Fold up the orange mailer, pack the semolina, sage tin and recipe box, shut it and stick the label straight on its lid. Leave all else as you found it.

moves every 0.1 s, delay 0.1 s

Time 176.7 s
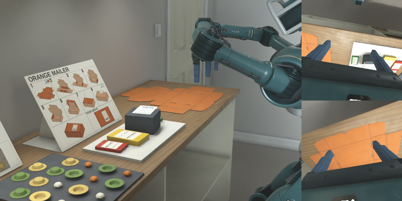C516 R578596728499600500451500413110e651554743 L555586637500600500451500413110e547542564

hold
B500499500
B501496501
B502492501
B504487502
B505483502
B505479503
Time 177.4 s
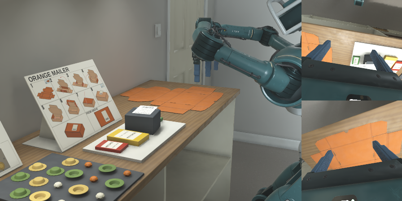C516 R578596732499600500451500413110e652554748 L556586641500600500452500413110e548542569

B506476503
B507473504
B508470504
B509467505
B509466505
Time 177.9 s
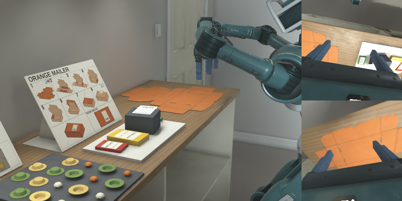C516 R581596745499600500452500412110e654554763 L559586654500600500453500412110e553542582

B510464505
B510463505
B510462505
B510462505
B510461505
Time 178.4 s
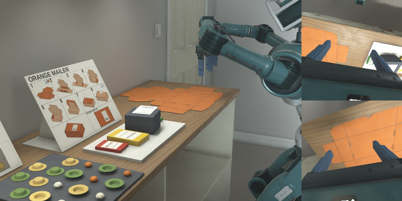C516 R583596764499600500454500411110e656554783 L564586672500600500454500411110e559542600

B510462506
B510464505
B510466505
B509467505
B508469504
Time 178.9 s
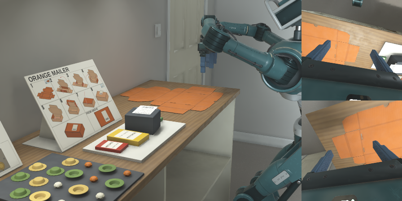C516 R585596780499600500456500410110e658554799 L567586688500600500456500410110e563542615

B507472504
B506476503
B505479503
B505483502
B504486502
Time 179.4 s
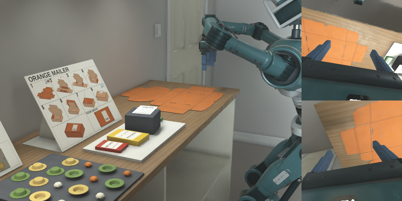C516 R587596795499600500457500410110e659554815 L570586703500600500457500410110e567542629

B503491501
B501495501
hold
hold
hold
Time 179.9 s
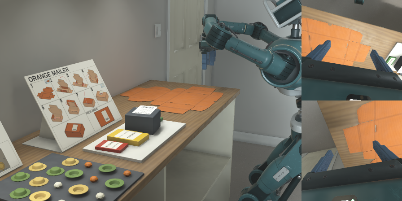C516 R587596798499600500457500410110e659554818 L571586706500600500458500409110e568542632

hold
R507504488500511500500 L490509517
R514508476500522500500 L481519534
R517510472500526500500 L477524542
R518510472500527499500 L476523542
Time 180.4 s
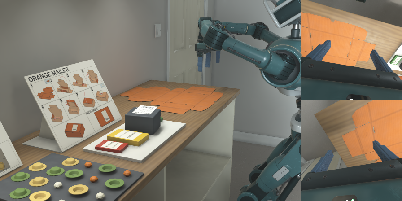C516 R592599790499600500436500423110e662554819 L564592717500600499458500409110e566545643

R518510471500527499500 L476522542
R517510471500527500500 L476523542
R517510471499526500500e503495499 L476523541501501501500e504512542
R516509473499525500500 L476523541
R510505483500516500500 L477522541
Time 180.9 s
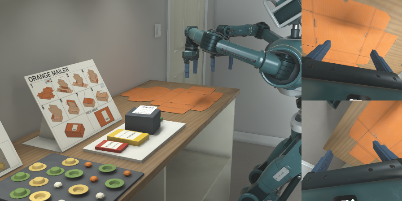C516 R601604775499600500407500462110e663552819 L551604739501600500457500410110e566552666

L478521539
L486513525
L495505509
hold
hold
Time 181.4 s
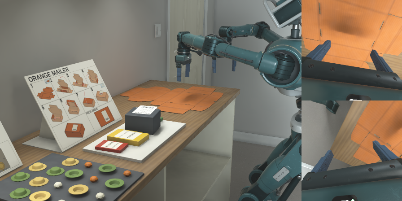C516 R602605773500600500406500467110e663552818 L545610749500600500457500410110e570557679

R497511484500513499460 L500515501
R493523466500526499460 L501531500
R491528459500530499460 L500539499
R492527460500530500460 L500538499
R493528461500530500460e466500481 L501537500
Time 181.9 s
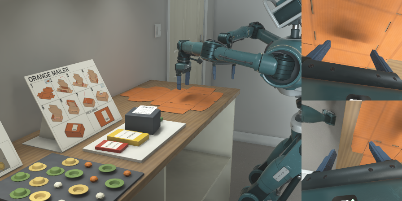C516 R600614760501600500400501502086e653552814 L545623750500600500457500410110e569563679

R491530462500530500460e465501478 L501536500
R489534467500524500460 L501527500
R489537474500516500460 L501518500
R493524486500508500460 L500513500
R498509495500503500460 L500513500
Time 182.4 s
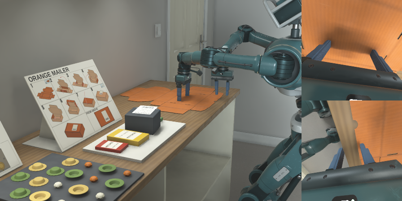C516 R595631742502600500409502542041e636555803 L546636750500600500457500410110e568570679

R499501500499500501464 L500514500
hold
hold
hold
hold
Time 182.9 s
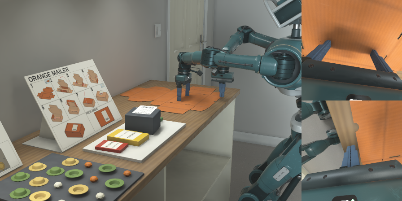C516 R595632741501600499410501543000e634557803 L546636750500600500457500410110e568571679

hold
R497500502
hold
hold
R498501501
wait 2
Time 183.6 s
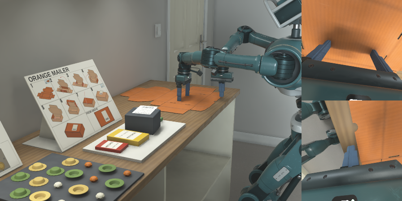C516 R595632742501600499410501543000e635557803 L546636750500600500457500410110e568571679

R498505501
R498509500
R498511500 L501515500
R498510501 L502516499
R498510501
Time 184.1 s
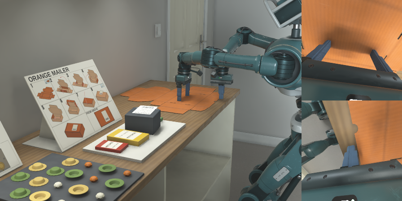C516 R594635742501600499410501543000e634558803 L546636750499600500457500410110e568571679

R499509500
R499506500
hold
L503516499
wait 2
R497505502500500499500
R494505503
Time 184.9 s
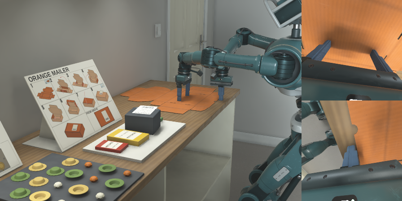C516 R594637742501600499410501543000e633560802 L546636750499600501457500410110e568571679

R492505504
R490504505
R490498505501501502500
R492491504502501505500
R491487505505501509500
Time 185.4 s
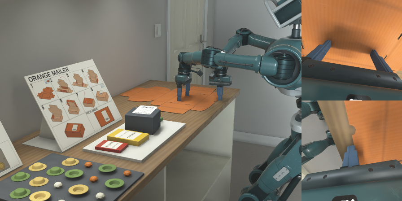C516 R593636742501600499410501543000e633559802 L546636750499600501457500410110e568571679

R490487505506500513500
R489489506507500515500
R487490506508500516500e503482497
R485490507508501517500
R484491507508501517500
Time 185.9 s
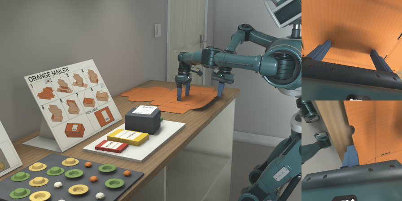C516 R592631743482598509411480542000e635553802 L545636750498600501457500410110e568571679

R482493508508500516500
R481495508507500515500
R480496509505500511500
R479498511502500506500
R478497518494498503500
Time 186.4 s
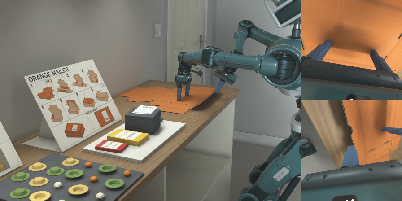C516 R587626746459589520419455538000e635548800 L545636750498600501457500410110e568571679

R483495523488495501500
R488494523487495501500
R489497518489496500500
R488499515491497499500
R488499514491498498500
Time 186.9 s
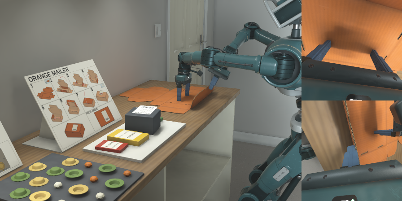C516 R581624753458591501417461540000e647553811 L545636750498600501457500410110e568570679

R488502513491498498500
R488504511491498499500
R488505510491498499500
R488507509490498498500
R486511509488498499500
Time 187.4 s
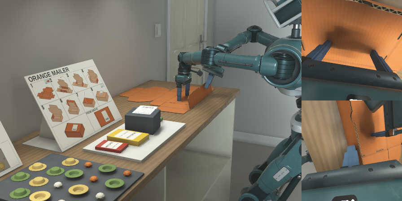C516 R575624758462590481413472541000e652560816 L545636750498600501457500410110e568570679

R488514510486498500540
R509511514491499499540e520510510
R533506519498500499540
R545503521502501499540
R547502520502501498540
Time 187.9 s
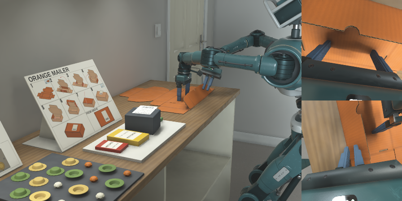C516 R581628764463587467412479542022e666565822 L545636750499600501457500410110e568571679

R546501519502501498533
R543500517502500498500
R527500511
hold
hold
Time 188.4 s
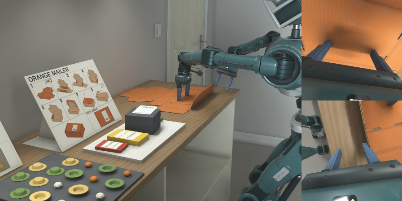C516 R600628772464588470412479542060e684567825 L545636750499600501457500410110e568571679

hold
R484498509500499500500 L503513499
R469495515 L503510499
R466496508500499500500e472493497
R471496498 L503509499
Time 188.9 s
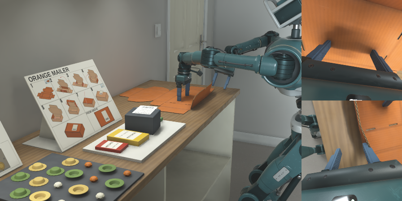C516 R592626776465589469411480541059e676565824 L545636750499600500457500410110e568570679

R475496489
R478497484
R481499479
R484500475
R489501475
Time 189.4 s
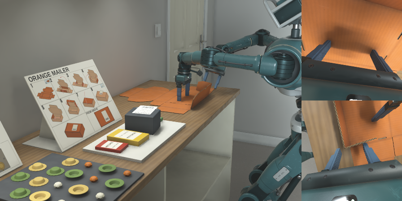C516 R580625767465589469411479541060e662563821 L545636750499600500457500410110e568570679

R493501478500500500460
R496501487500500500460
R498501495500500500460
R500501500500500500460
R500501500500500500460
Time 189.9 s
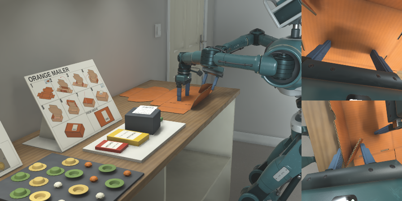C516 R578625759465589470411479541042e658562819 L545636750499600501457500410110e568570679

R500501501500500500490e501497500
R499501501500500500490
R499501500500500500478
hold
hold
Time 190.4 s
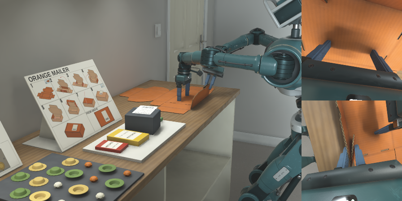C516 R578625759465589470411479541010e658561819 L545636750499600501457500410110e568570679

hold
hold
L503506499
L503490499
L504471498500500499460
R502500499 L501457491501497499460
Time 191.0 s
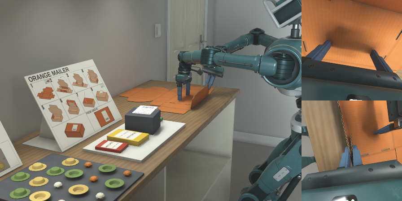C516 R578625760465589470411479541008e658562819 L546631749500600500457500410108e568567678

R505500496 L502456484502492497460
R506501495 L504462478504484495461e491477469
R506501496 L506467475506477494500
R506501497 L510474470506473493500
R506500497 L514482465507472492500
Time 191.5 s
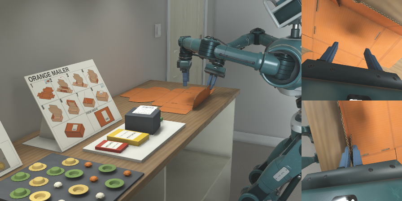C516 R580625758465589470411479541008e658561819 L549613739505600508483509402068e564558664

R506500496 L518491463507473492500
R506500496 L520498461507473492500
R505501496 L522501460506473492500
R505501496 L522502460506473492500e508501442
R506501496500501500500 L522503460507472492500
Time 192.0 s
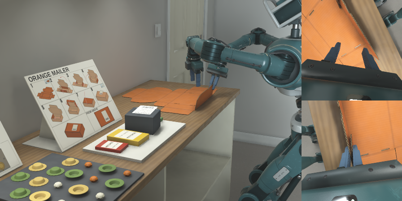C516 R583625756465589470411479541008e660561820 L560609716510596527540521411060e564556627

R506500496 L521503460507473492500
R506500496 L521503460506473492500
R506500497 L521502461506473492500
R505500497 L521502461506473493500
R505500497 L520502463506475493500
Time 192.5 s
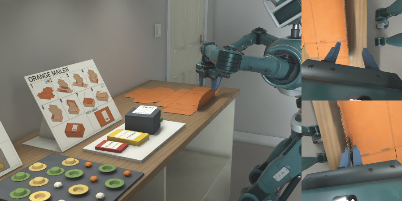C516 R586625754464589470412479542008e661561820 L572611695504590543581523445060e577562597

R503500497 L512502477504484495500
L504501492
hold
hold
hold
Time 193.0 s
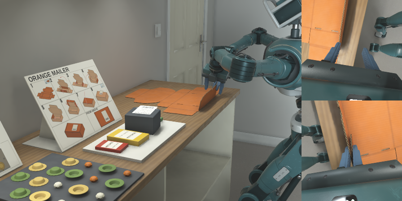C516 R587625753464589470412479542008e661561820 L576611689501589547588521458060e584566589

hold
R501501500
R502500499
hold
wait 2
L499517502500499500500
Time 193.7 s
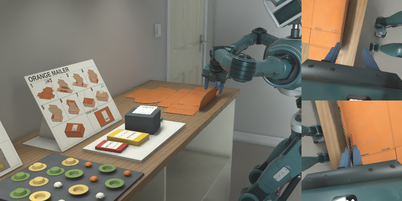C516 R588625753464589470412479542008e661561820 L576611689501589546588521458060e583565590

L498533505500498500500
L498541505500498500500e493507508
L496537506500498500500e492504508
L487520509
L479502513
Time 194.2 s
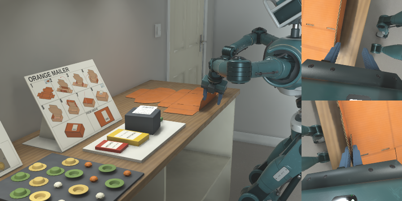C516 R588625753464589470412479542008e661561820 L574627692500589546590520460060e579568594

L480494519
L487495524
L495496527
R500501499 L500497528
L505498528
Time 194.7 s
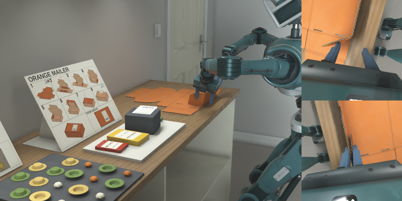C516 R588625753464588470412478543008e661561820 L567626702500589546590520461060e572566603

L511499528e487493528
L513500524e490492526
L513501520
L508501511
hold
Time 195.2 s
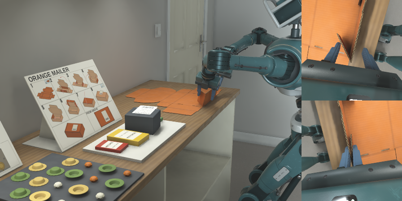C516 R588625753464589470412479542008e661561820 L571625716500589546590520461060e566563617

hold
L501500500500500500460
L501500500500500500460
L500500500500500500460
hold
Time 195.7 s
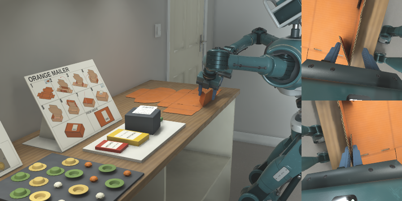C516 R588625753464589470412479542008e661561820 L572625717500589546590521461060e566563618

hold
L500500500500500500460
L500500500500500500460
L500500500500501500465
hold
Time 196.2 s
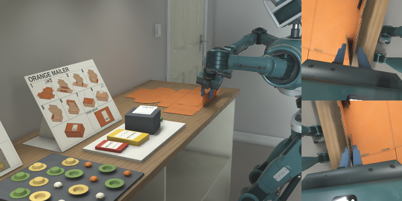C516 R588625753464588470412479542008e661561820 L572625717500589546590521461022e566563618

L500500499500500500500
hold
L500500500
R500500500500500499514 L500500500500500500513
hold
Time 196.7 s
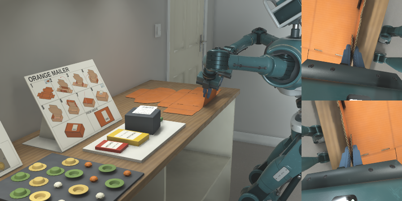C516 R588625753464588470412479542008e661561820 L572625717500589547590521461009e566563618

hold
hold
hold
R500500500
R501500502500500500528 L499500498500500500528
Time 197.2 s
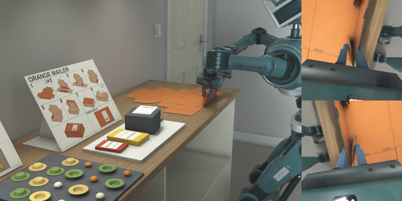C516 R588625753465589470412479542022e661561820 L572625717500589546590521461022e566563618

R504500509500499500500 L493500488
R507500517 L487500477
R508500521500499500500e521501506 L485500472
R508500522500498500500 L486500473
R508499522 L491500483
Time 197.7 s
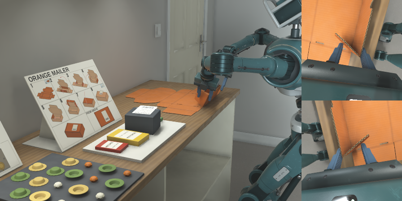C516 R590625759465589470411479541050e667561822 L568625708500588547590521461050e569565609

R508500521500499500500
R505500514
hold
hold
hold
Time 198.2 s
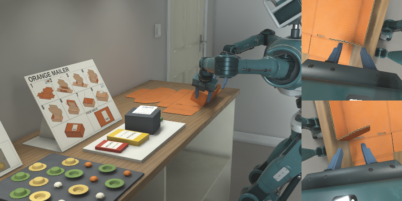C516 R593625768465589469411479540050e675563824 L565625704500588547590521461050e571566605

hold
R498498519501495500460 L495479501500501500540
R495496536504489499460 L490461502499503501500e501484503
R491497537507480499460 L488462508497512503500e496481513
R487499529509472499460 L489473515494522506500
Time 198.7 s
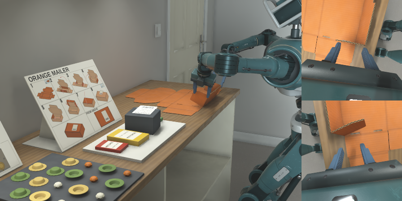C516 R591624777469590469407478528037e675564824 L563615705501589545588521457068e571560607

R481501524510469499500 L488484521493527507500
R479502522511469499500 L488490527493528507500
R477503519512468499500 L489496529493528507500
R475503517511468499500 L489499530493528507500
R475503516511468499500e463498485 L489501530493528507500
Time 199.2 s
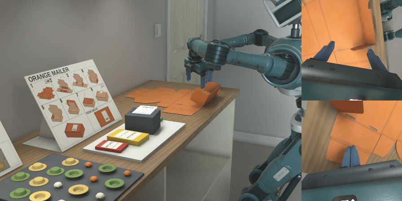C516 R582624788486596474405479475000e662564821 L557608716509594532557522421090e565557624

R475503516511469500500e464495483 L489502530493528508500
R475503516511469500500e467497482 L490506528493528508500
R474502517511469500500 L490510527493528508500
R474503517511469499500 L491517522493528507500
R476503516511470499500 L493523518493528507500
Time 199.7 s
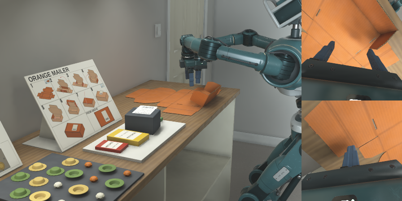C516 R566626798499600491440492420000e640563809 L550611733508599512501512401090e562558655

R485502510507481500500 L494528511493528508500
R495500503 L496531507494526507500e503510522
L497538505496517505500e502512515
L497543504499507502500e500518509
L498534502e499518504
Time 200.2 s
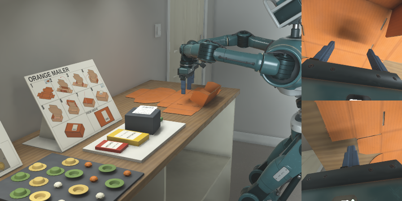C516 R561627801500600499460500408000e636564806 L548626738501600500461500408090e564563665

L499519501
L500512500
L500512500
L500512499500500500500
hold
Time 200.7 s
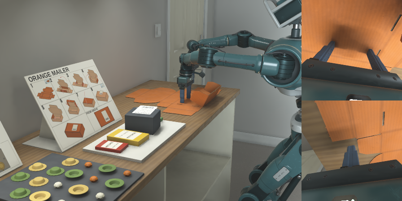C516 R561626801500600500459500409000e636564806 L547636738500600500460500409090e563568667

hold
hold
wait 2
R498501501
R497501501
hold
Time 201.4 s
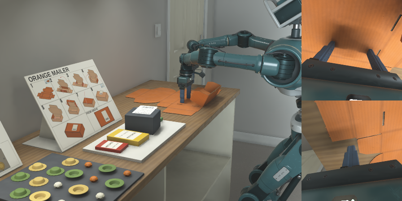C516 R561627801500600500459500409000e636564806 L547636738500600500460500409090e563568666

hold
R499501501
hold
R495509502501501499500
R489522503502502499500
R488527502
R493520502
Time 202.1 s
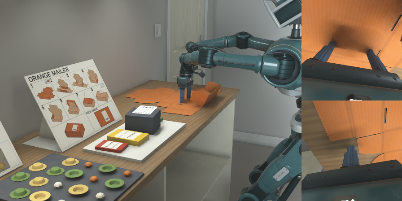C516 R559631801500600501458501409000e633566803 L547636738500600500460500409090e563568666

R497512501
R499510501
R499508500
R498506498
R497506496
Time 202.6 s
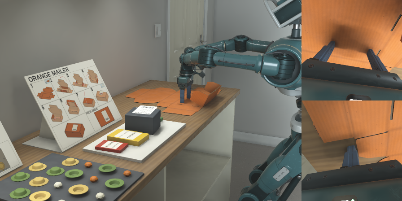C516 R557637801500600501458501409000e631570802 L547636738499600500460500409090e563568667

R496506494
R495502493499500500500 L501512500
R495495492497500501500
R496489496494500503500
R496486495489500505500
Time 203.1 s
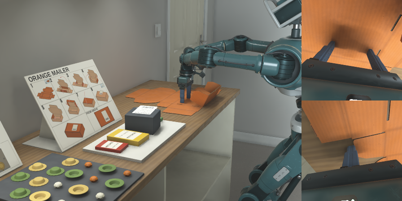C516 R557636800500600501457501410000e631570802 L547636738500600500460500409090e563568666

R495488493487500506500
R495490492485500507500
R494491490484500508500
R493493489484500508500
R492494487485499508500
